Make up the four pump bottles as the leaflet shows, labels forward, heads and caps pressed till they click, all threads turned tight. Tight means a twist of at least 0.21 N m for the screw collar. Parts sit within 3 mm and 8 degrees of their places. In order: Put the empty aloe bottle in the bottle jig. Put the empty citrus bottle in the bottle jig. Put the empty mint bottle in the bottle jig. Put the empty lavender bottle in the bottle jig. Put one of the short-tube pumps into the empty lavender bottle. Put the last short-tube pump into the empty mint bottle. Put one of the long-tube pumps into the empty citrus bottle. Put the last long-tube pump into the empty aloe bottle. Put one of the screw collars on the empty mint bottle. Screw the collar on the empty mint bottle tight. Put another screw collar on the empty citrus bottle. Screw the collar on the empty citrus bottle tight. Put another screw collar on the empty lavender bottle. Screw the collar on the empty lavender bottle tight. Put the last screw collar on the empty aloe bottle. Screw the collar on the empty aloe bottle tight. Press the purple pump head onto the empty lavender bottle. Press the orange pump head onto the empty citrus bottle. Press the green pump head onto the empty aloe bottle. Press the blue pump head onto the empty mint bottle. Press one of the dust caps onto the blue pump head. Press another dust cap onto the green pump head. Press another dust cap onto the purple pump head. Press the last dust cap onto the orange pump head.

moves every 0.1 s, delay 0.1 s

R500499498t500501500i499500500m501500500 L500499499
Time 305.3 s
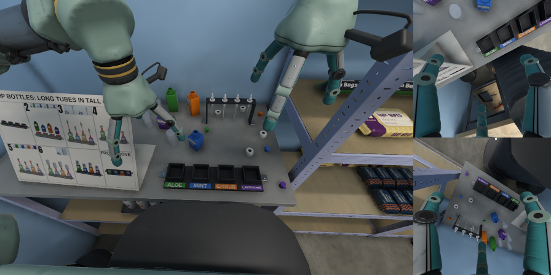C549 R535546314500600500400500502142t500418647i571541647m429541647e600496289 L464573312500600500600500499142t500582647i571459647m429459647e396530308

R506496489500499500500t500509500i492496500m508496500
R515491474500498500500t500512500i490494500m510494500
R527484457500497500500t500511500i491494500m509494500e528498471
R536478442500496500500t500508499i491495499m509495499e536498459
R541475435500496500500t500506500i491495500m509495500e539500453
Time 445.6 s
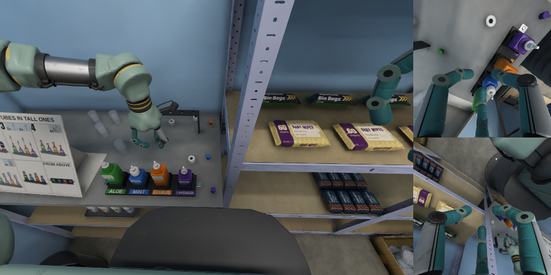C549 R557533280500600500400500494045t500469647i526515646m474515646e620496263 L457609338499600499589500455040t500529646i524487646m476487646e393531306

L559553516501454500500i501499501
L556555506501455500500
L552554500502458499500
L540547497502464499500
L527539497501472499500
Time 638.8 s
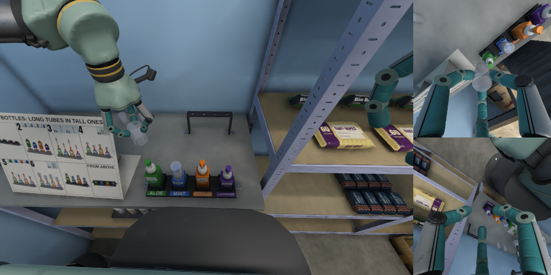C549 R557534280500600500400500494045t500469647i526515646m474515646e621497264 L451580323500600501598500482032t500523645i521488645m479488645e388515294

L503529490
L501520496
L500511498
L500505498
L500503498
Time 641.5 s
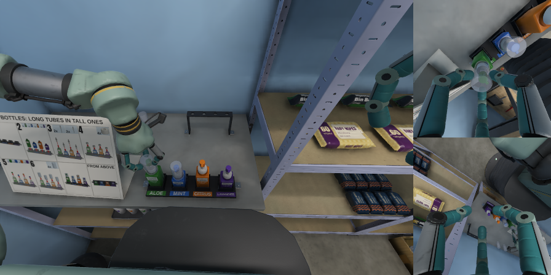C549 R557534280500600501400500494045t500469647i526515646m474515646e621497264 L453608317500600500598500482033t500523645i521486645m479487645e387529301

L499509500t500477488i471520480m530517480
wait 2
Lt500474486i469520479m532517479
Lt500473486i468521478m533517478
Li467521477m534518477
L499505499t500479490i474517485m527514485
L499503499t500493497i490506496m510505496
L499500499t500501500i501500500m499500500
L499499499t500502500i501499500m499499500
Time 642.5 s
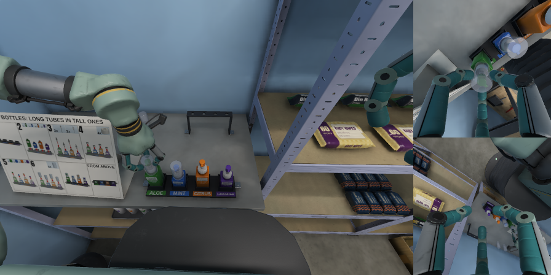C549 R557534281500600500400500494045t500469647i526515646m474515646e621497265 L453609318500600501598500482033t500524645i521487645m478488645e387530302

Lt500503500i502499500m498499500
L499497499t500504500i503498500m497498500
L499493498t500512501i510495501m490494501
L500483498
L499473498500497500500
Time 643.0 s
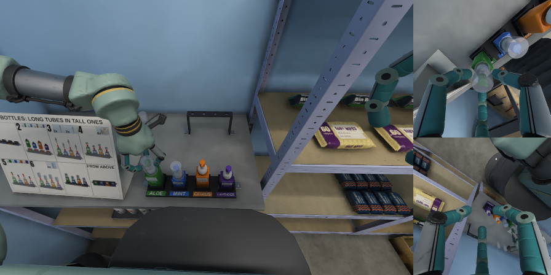C549 R557534280500600500400500494045t500469647i526515646m474515646e621497264 L453609317500600500598500482045t500531646i526484646m473485646e387530301

L496465499500484500500
L491462500500469500500
L483463500500457500500i501500500
L475467499500452500500
L470471499500451500500e478493473
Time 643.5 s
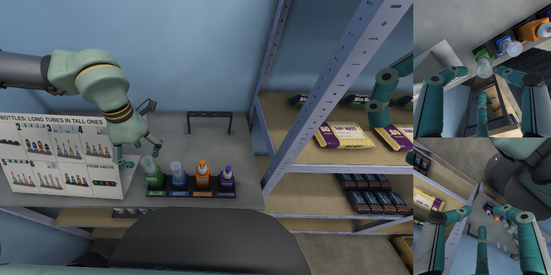C549 R557534280500600500400500494045t500469647i526515646m474515646e621497264 L451597317500600500600500507061t500539646i533481646m467481646e385525296

L469475499500454500500e480495474
L473481499500461500500
L478486499500469501500
L485491499500480501500
hold
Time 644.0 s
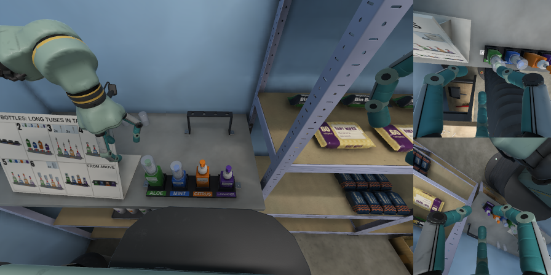C549 R557534280500600500400500494045t500469647i526515646m474515646e621497264 L440588317501600500580499561061t500539646i533481646m467481646e377523287

hold
hold
L500499499500499500500
hold
hold
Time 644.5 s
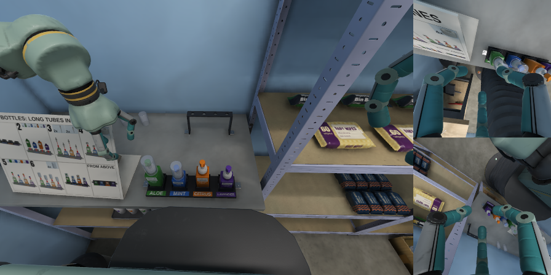C549 R557534280500600500400500494045t500469647i526515646m474515646e621497264 L438587317500600500573500568061t500539646i533481646m467481646e376523285

B500500499
B499504491
B498510475
B497517457
B497523443
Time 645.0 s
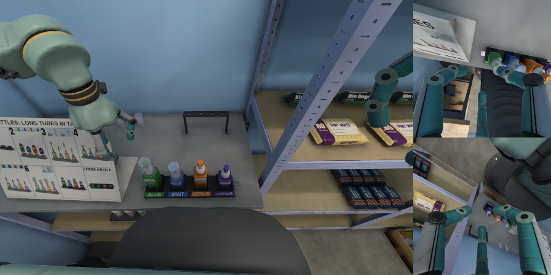C549 R557534280500600500400500494045t500469647i526515646m474515646e620497266 L438587317500600500573500568061t500539646i533481646m467481646e375523283

B496527435
B496527432
B496525437
B497521447
B498515462
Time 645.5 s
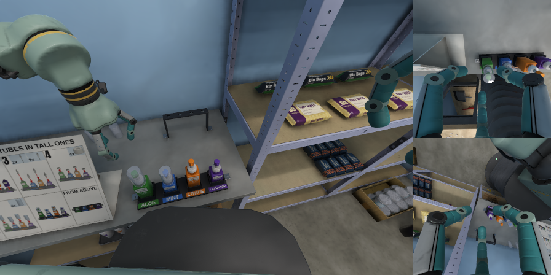C549 R557534281500600501400500494045t500469647i526515646m474515646e622497267 L438587318500600500573500568061t500539646i533481646m467481646e377523283

B499508480
hold
hold
hold
hold
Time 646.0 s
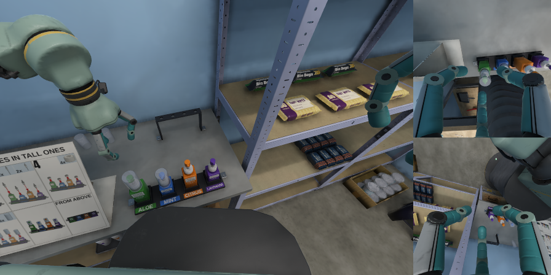C549 R557534280500600500400500494045t500469647i526515646m474515646e621497264 L438587317500600500573500568061t500539646i533481646m467481646e376523285

hold
hold
L500499499
hold
hold
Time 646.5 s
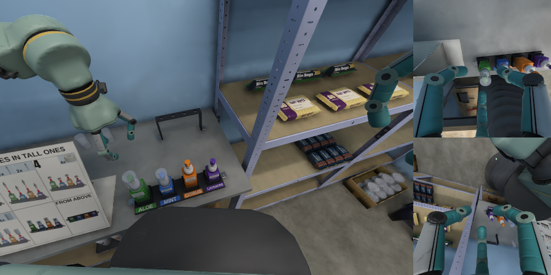C549 R557534280500600500400500494045t500469647i526515646m474515646e621497264 L438587317500600500573500568061t500539646i533481646m467481646e376523285

hold
hold
L489504510500490500500t500499500i499501500m501500500
L477510523500479500500t500497500i496502500m504502500
L464519537500466500500t500487497i484509495m516509495
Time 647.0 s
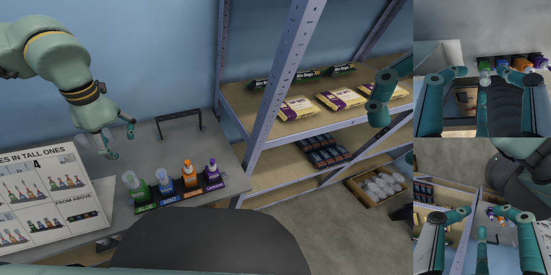C549 R557534280500600500400500494045t500469647i526515646m474515646e621497264 L437588319500600500570500571060t500538646i533481646m467481646e376523285

L456525546500458500500t500498500i497502500m503501500
L451530550500454500500t500488497i485509495m514508495
L449533551501452500500t500504502i506497503m494497503
L448534551501451500500i506497502
L449534551501451501500
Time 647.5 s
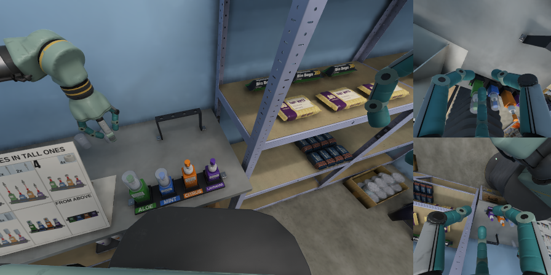C549 R557534280500600500400500494045t500469647i526515646m474515646e621497264 L420598336501600500521500598040t500530646i523487645m476486645e373531284

L449535552501451501500
L450535552501451501500t500501500
L450536552501451501500
L451535551501451501500
L454535549501453501500
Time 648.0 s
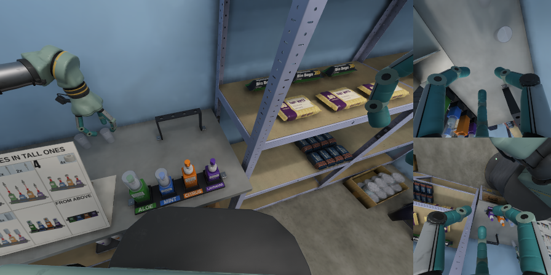C549 R557534280500600500400500494045t500469647i526515646m474515646e621497264 L400612356500600499457501590052t500535647i530483647m470483647e375540290

L458533544501456500500
L467531534501463500500
L478527523501471500500
L489519512501481501500
hold
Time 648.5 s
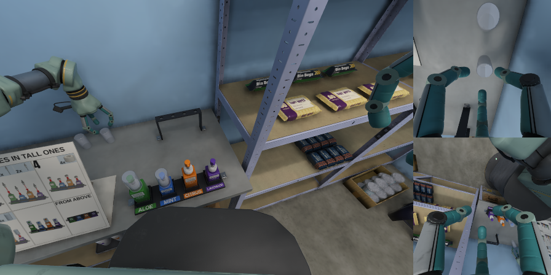C549 R557534280500600500400500494045t500469647i526515646m474515646e621497264 L385625371501600499418501557052t500535647i530483647m470483647e384550301

L499503501
hold
hold
hold
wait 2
L501507498t500497499i497502499m504502499
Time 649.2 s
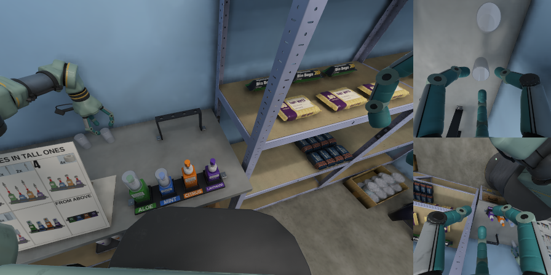C549 R557534280500600500400500494045t500469647i526515646m474515646e621497264 L384627372500600500414500552052t500535647i530483647m470483647e385552302

L501515497t500493498i492504497m509505497
L501521497t500498499i497501499m504502499
L501520497t500494499i492504498m508504498
L501514498t500498501i499501501m502501501
L501508498i499501501
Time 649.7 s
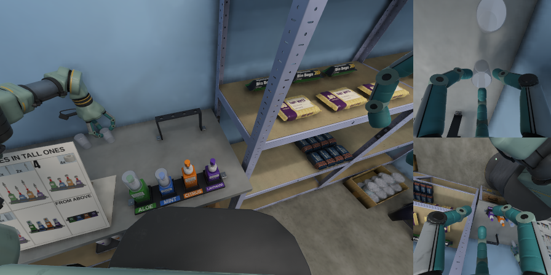C549 R557534280500600500400500494045t500469647i526515646m474515646e621497264 L384633371500600500415500552038t500529645i523486645m478487645e386555303

Lt500497499i496502499m504502499
L501500498t500485494i481511491m519511490
L501494499t500475487i469518480m531518479
L503486497t500473486i468519478m532519477
Re499500502 L519474491500503500500i469518479m531518478e494480495
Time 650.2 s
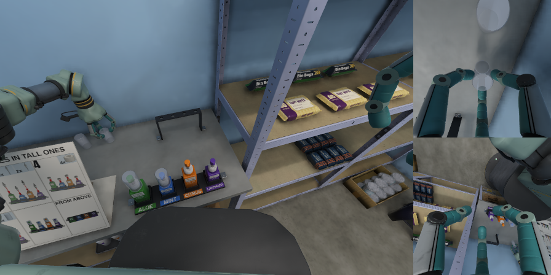C549 R557534280500600500400500494045t500469647i526515646m474515646e621497264 L384634371500600500415500552032t500526645i521488644m481489644e386557303

L537464483500506500500
L557460475500508500500i470517480
L569462469500509500500
L575465466500509500500
L577466466500509500500
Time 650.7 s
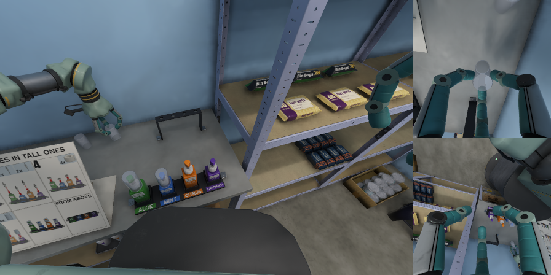C549 R557534280500600500400500494045t500469647i526515646m474515646e621497264 L401622365500600501419499559031t500525644i520488644m481489644e382547299

L578467466500510499500
L578467466499510499500
L579468466499510499500
L579468466499509500500
L579470465500509500500e532479522
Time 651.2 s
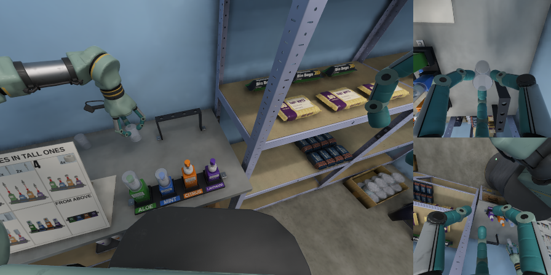C549 R557534280500600500400500494045t500469647i526515646m474515646e621497264 L432610353500600501427500569031t500525644i520488644m481489644e384540300

L579470465500509500500
L579472465500510500500
L579472465499510500500
L579474465499510499500
L579474465499509499500
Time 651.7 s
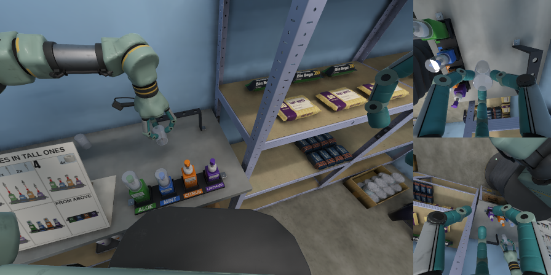C549 R557534280500600500400500494045t500469647i526515646m474515646e621497264 L463599341499600501437499577031t500525644i520488644m481489644e398532310

L580477464500509499500
L580480464500509500500
L577487465500509500500
L570495468500509500500
L551509476500507499500
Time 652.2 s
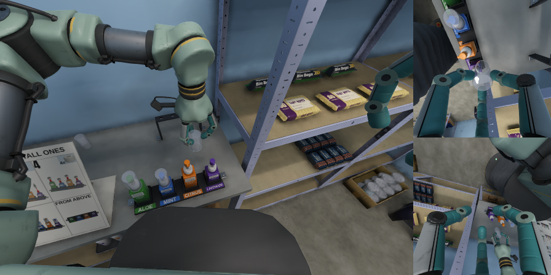C549 R557534280500600500400500494045t500469647i526515646m474515646e621497264 L493592328499600501446499584031t500525644i520488644m481489644e422526319

L529521485500506499500
L512522493
L502517497
L499510499
L499506499
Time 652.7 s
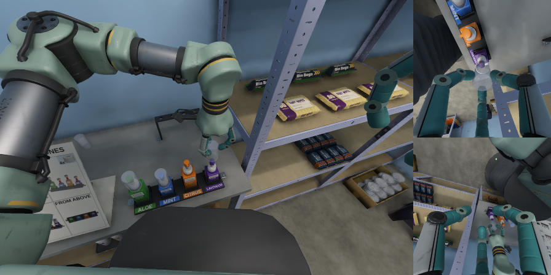C549 R556534280500600500400500494045t500469647i526515646m474515646e620497264 L504598324500600500452500588031t500525644i520488644m481489644e434530323

hold
L500502499
hold
hold
hold
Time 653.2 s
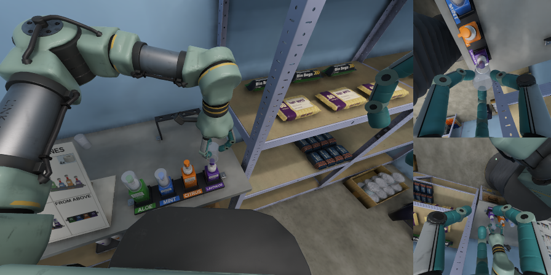C549 R557534280500600500400500494045t500469647i526515646m474515646e620497264 L504600324500600500452500588031t500525644i520488644m481489644e434531323

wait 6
L498499499i471517481m531518477
L497500499
hold
hold
hold
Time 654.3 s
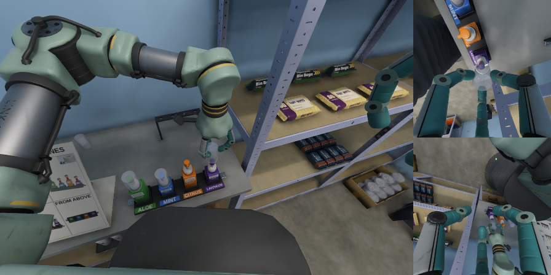C549 R557534280500600500400500494045t500469647i526515646m474515646e621497264 L504600324500600500452500588031t500525644i521489644m481489644e434531323

hold
L501500498499500501500
L502503497498500502500
L502510497
L501518498
L500527499
L499532499
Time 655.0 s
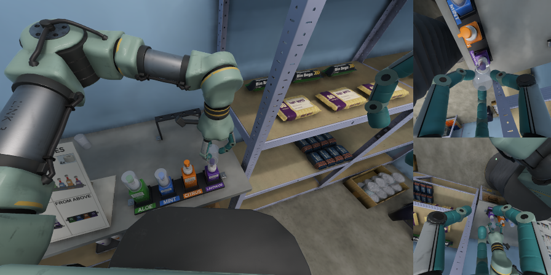C549 R557534280500600500400500494045t500469647i526515646m474515646e620497264 L504603324498600499452500588031t500525644i521489644m481489644e436533324

L499532499
L499526499
L499519498
L499513498
L499510498
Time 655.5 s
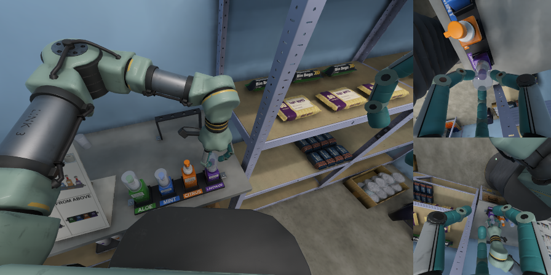C549 R557534280500600500400500494045t500469647i526515646m474515646e621497264 L504614324498600498452500588031t500525644i521489644m481489644e437541325

L499508499
L499508499
L499510499m530519478
L499510500
hold
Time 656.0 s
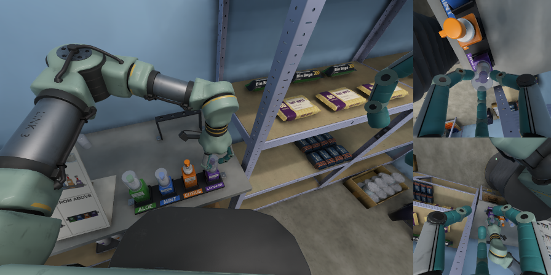C549 R557534280500600501400500494045t500469647i526515646m474515646e621497265 L504617324498600499452500588032t500525644i521488645m481489644e437543326

hold
hold
L498502499t500480491i476515486m523515485
L498500499t500493498i491505497m509506497
L498499499t500501500i500500501m500500501
L499499499t500502500i501499500m499499500
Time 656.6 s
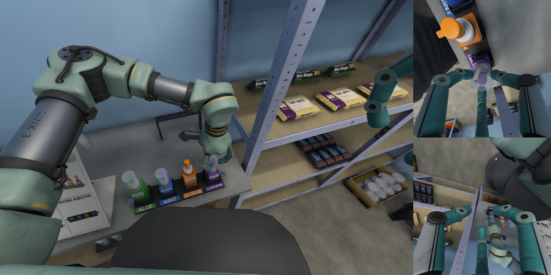C549 R557534280500600500400500494045t500469647i526515646m474515646e621497264 L504617324498600499452500588034t500527645i522487645m481488645e437543326

L499497499t500503500i502499500m498499500
L499494499t500503500i503498500m497498500
L499484499t500510501i509495500m488494501
L497472499t500504501i505497501m493496501
L492455501500498499500t500501501
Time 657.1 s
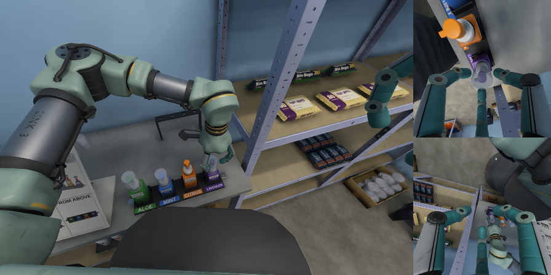C549 R557534280500600500400500494045t500469647i526515646m474515646e620497264 L504615324498600499452500588049t500534645i529483646m473484645e437542325

L482444503500497499500t500498501m499500501
L462451509500496500500t500500501m499500501
L442466515500495500500
L426484520500495500500
L418495522500495500500e428495475
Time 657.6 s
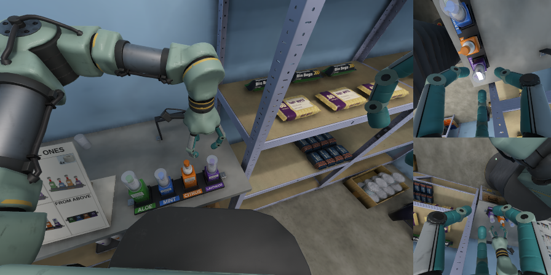C549 R556534280500600500400500494045t500469647i526515646m474515646e620497264 L493598327499600499448500585053t500534647i530483646m470483647e426531322

L416502523500495500500
L417506523500495500500
L418509522500495500500
L418511522501495500500
L417513522501494500500
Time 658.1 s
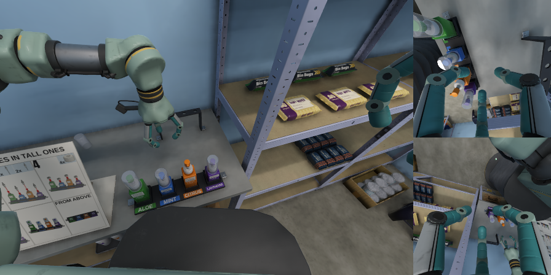C549 R557534280500600500400500494045t500469647i526515646m474515646e621497264 L461599336500600499443501582053t500534647i530483646m470483647e400530310

L417515522501494501500
L417516523500494501500
L418516522500495501500
L419517522500495500500
L419518522501495500500e476510476
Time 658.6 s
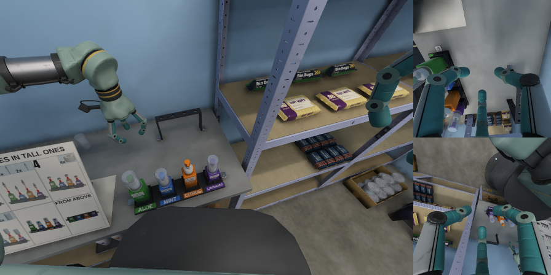C549 R557533280500600500400500494045t500469647i526515646m474515646e621497264 L429606345500600499437501577053t500534647i530483646m470483647e382536297

L419518522501495500500e481512481
L419518522501495501500e486510485
L419519522501495501500
L419520522501495501500
L419520522501495501500
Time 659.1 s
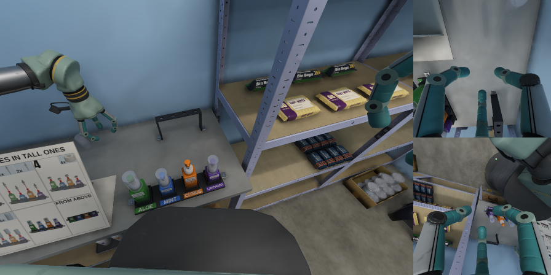C549 R557534280500600500400500494045t500469647i526515646m474515646e621497264 L398614353500600499432501573053t500534647i530483646m470483647e374540289

L420520522501494500500
L424520521501495500500
L430520519501495501500
L446520514501496501500
L463520509
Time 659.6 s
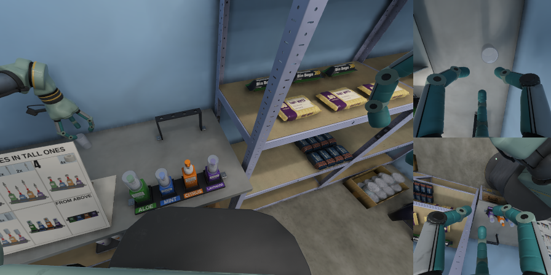C549 R557534280500600500400500494045t500469647i526515646m474515646e621497264 L368622361501600500427501568053t500534647i530483646m470483647e375547292

L480515505501498501500
hold
hold
hold
hold
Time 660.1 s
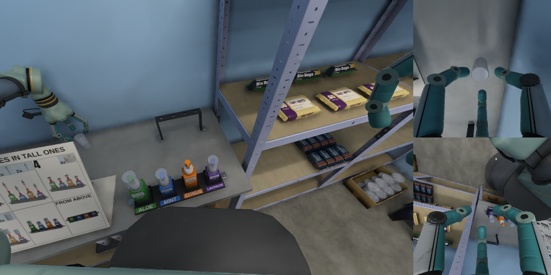C549 R557534280500600500400500494045t500469647i526515646m474515646e621497264 L360627363500600500425500566053t500534647i530483646m470483647e379552296

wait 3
L502498499
L503497499
hold
L503497498
hold
hold
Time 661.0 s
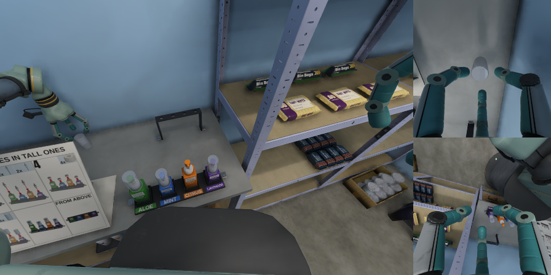C549 R557534280500600500400500494045t500469647i526515646m474515646e621497264 L361627363500600500425500566053t500534647i530483646m470483647e379552296

hold
L501500496
L501503495t500499500m501500500
L500509494t500496499i495503499m505503499
L501514496t500498500i498501500m502501500
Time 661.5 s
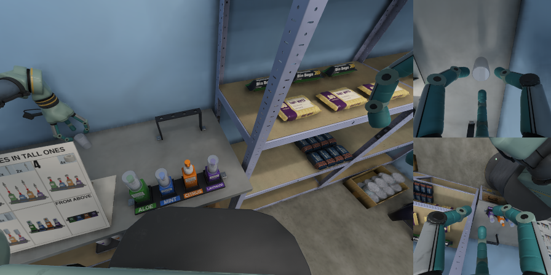C549 R557534280500600500400500494045t500469647i526515646m474515646e621497264 L361628362500600500425500566052t500534647i530483646m471483647e378552295

L501517497t500495499i494503499m506503499
L501517498t500497500i498501500m503501500
L501513499t500496500i497502500m504502500
L501508499500500500500t500496501i497502501m503502501
Lm503502501
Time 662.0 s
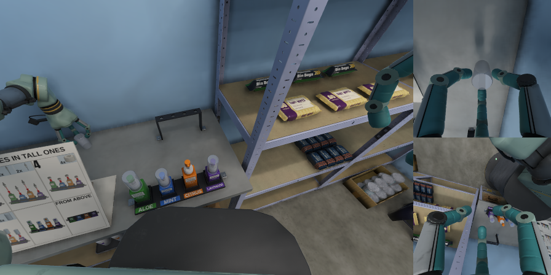C549 R557534280500600500400500494045t500469647i526515646m474515646e621497264 L361634362500600500425500566040t500528646i525485646m476486646e379556296

L501499498t500496500i497502500m503502500
L501493498t500494498i493504497m507504497
L504487497t500484493i480512490m520512489
L518476492500502500500t500476487i470517481m530517480
L535467486500503500500t500478489i473516484m527516484
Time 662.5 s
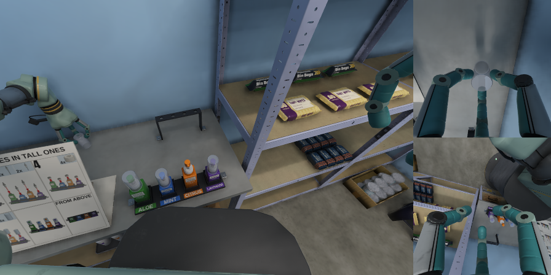C549 R557534280500600500400500494045t500469647i526515646m474515646e621497264 L361633362500600500425500566034t500525646i522487646m479488646e379556296

L554462478500505500500i474515485m525515485
L566462473500506500500t500479490i473516484m527516484
L574463469500506500500i472516483m527516483
L578465468500506500500
L579466468500506500500e499479495
